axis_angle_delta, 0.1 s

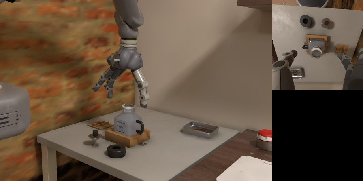R 648 100 165, 0 3 -100, 0 100 3, 135, tips 0 -80 176, 30 124 157, 0 78 179, -30 124 157. Base. Camera -159 -594 420, 76 61 -21, 63 -78 3

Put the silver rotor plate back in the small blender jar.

position: -4.2 1.6 1.0; rotation: -1.00 0.03 -0.01 0.9; gripper: 11.9; thumb: 0.0 0.7 -0.1; index: 0.0 0.0 0.0; middle: 0.0 -1.1 -0.1; ring: 0.0 0.0 0.0
base: 0.0 0.0 0.0
